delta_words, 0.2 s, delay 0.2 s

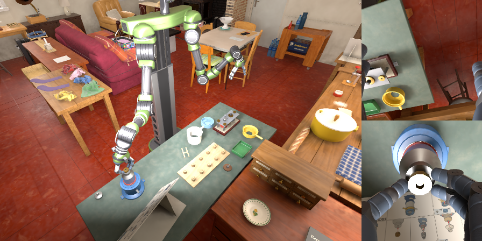R -335 898 617, 0 100 1, 62 -1 78, 27, tips 0 -25 145, 12 20 146, -12 19 146. L 477 808 1498, 0 100 0, 92 0 40, 126, tips 0 75 145, 12 -74 147, -12 -74 147. Base. Camera 1875, -2 66 75, 100 3 0

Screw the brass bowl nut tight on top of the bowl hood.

R left 1 up 1 tipnear 1 ccw 1 close 21t500515495i500489497m500490497 L right 0 tipaway 0 B500500500
